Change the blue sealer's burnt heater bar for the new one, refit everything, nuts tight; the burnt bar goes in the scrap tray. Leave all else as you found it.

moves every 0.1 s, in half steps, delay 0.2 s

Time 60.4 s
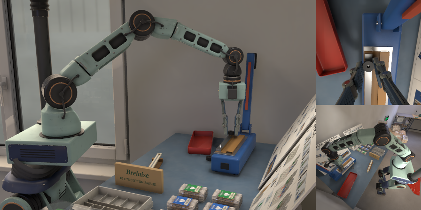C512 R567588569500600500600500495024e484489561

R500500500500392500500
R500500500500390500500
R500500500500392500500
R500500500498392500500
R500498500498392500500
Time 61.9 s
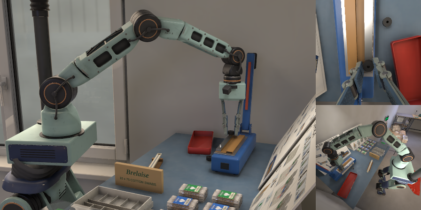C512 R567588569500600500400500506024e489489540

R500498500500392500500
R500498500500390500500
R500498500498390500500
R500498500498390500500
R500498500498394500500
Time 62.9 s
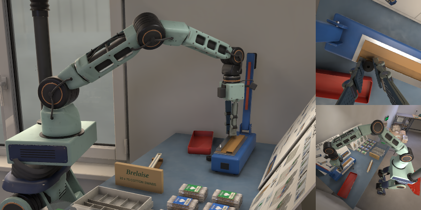C512 R567588569501600500529500404024e492494529

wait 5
R500496500500500500510
R500496500500500500509
hold
hold
R500502500500524500500
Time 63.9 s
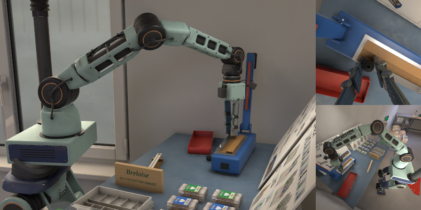C512 R567588569501600500533500406034e492494529

R500502500500568500500
R498500500500600500500
R500500500502608500500
R500500500502608500500
R500500498500608500500
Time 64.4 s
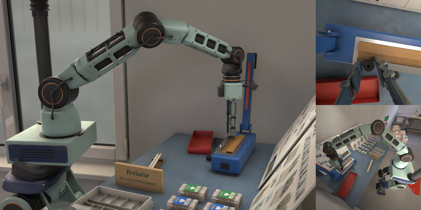C512 R567588569500600499489499401033e491492532

R500500500500610500500
R500500502502610500500
R500500500502608500500
R500500500500610500500
R500500500500610500500
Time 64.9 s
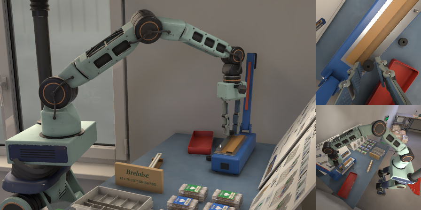C512 R567588569500600500409500459033e489490538

R500500500502610500500
R500500498502608500500
R500500500500608500500
R500500502500608500500
R500500500502610500500
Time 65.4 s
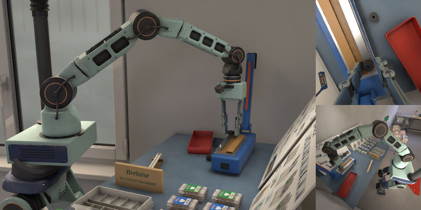C512 R567588569500600500419500559033e488488544

R500500500502608500500
R500500500502608500500
R500500500500610500500
R500500498500610502500
R500500500502610500500
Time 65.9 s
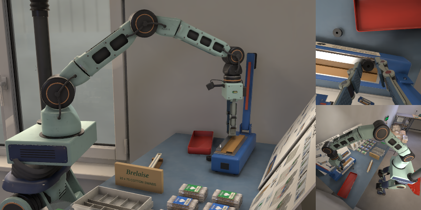C512 R567588569500600501509499600033e486487551

R500502500502608500500
R498500500500610500500
R500500500500610500500
R500500502500608500500
R500500500500608500500
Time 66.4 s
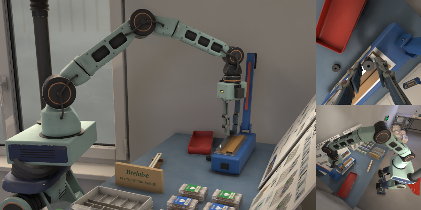C512 R567588569500600500591500542033e485488558

R500500500500610500500
R500500500502610500500
R500500500502610500500
R500502500500610500500
R500500500500596500500
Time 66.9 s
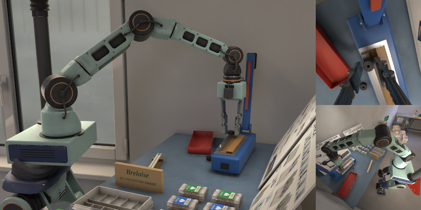C512 R567587569500600500582500443033e483490564

R500500500500574500500
R500500500500548500480
R500500500500524500500
R500500500
R500500500500502500500
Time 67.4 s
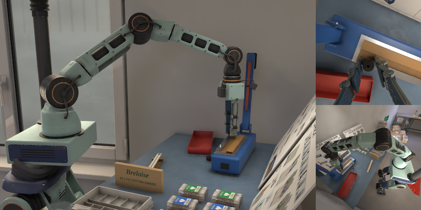C512 R567588569500600500518500402030e483492569

hold
hold
hold
hold
hold
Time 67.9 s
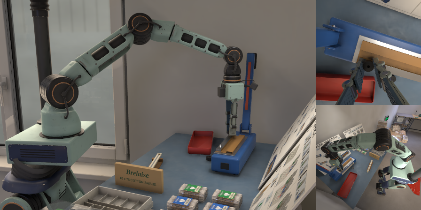C512 R567587569501600500514500401024e483492570

hold
R500502500
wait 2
R500502500500454500500
R500502500500408500500
R500502500498390500500
R500502500498392500500
R500502500498392500500
R500502500500390500500
